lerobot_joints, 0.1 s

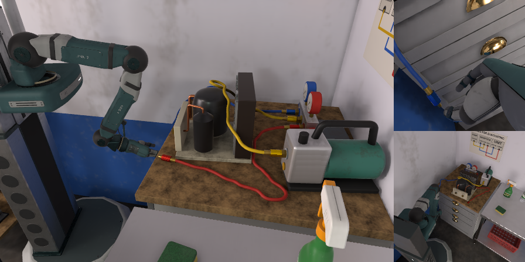R joints -7 93 122 -96 80, 426 83 19, 57 67 -48, 69 -71 -17, 21, tips 15 22 124, 15 72 125, 7 44 74. Torso joints 680. Base. Camera 612 -918 735, 0 85 -53, 100 -1 -2
{"j1.pos": -7.3, "j2.pos": 93.0, "j3.pos": 121.8, "j4.pos": -95.8, "j5.pos": 80.1, "grip.pos": 22, "thumb_x.pos": 15.3, "thumb_y.pos": 21.6, "thumb_z.pos": 124.2, "index_x.pos": 15.4, "index_y.pos": 72.3, "index_z.pos": 125.2, "middle_x.pos": 6.6, "middle_y.pos": 43.7, "middle_z.pos": 73.8, "t1.pos": 680.0, "forward.pos": 0.0, "left.pos": 0.0, "turn_left.pos": 0.0}

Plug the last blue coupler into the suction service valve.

{"j1.pos": -8.7, "j2.pos": 88.8, "j3.pos": 122.6, "j4.pos": -91.8, "j5.pos": 81.0, "grip.pos": 22, "thumb_x.pos": 15.5, "thumb_y.pos": 21.6, "thumb_z.pos": 124.2, "index_x.pos": 15.4, "index_y.pos": 72.4, "index_z.pos": 125.2, "middle_x.pos": 6.6, "middle_y.pos": 43.7, "middle_z.pos": 73.9, "t1.pos": 680.0, "forward.pos": 0.0, "left.pos": 0.0, "turn_left.pos": 0.0}
